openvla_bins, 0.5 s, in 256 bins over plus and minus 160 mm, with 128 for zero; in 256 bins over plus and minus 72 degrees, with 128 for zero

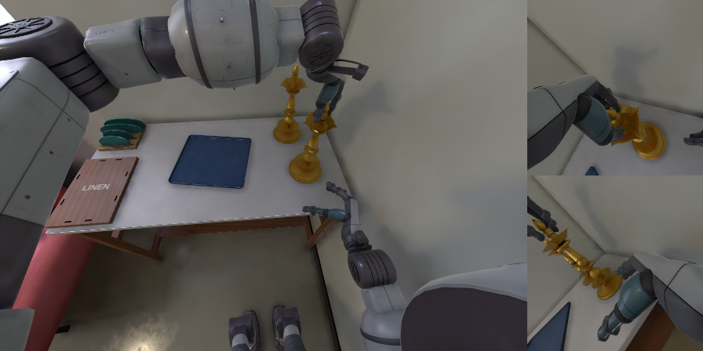R 201 79 627, -66 -35 67, 73 -52 45, 119, tips 21 -14 152, 30 130 154, 6 130 155. L 185 -198 555, -1 57 82, -60 65 -46, 34, tips 22 -31 153, 34 -85 155, 9 -86 154. Camera 651, 0 -57 -82

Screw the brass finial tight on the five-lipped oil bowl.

128 128 128 128 128 128 255 128 128 128 128 128 128 128 128 128 131 129 127 128 72 48 71 128 128 128 128 128 128 128 128 128
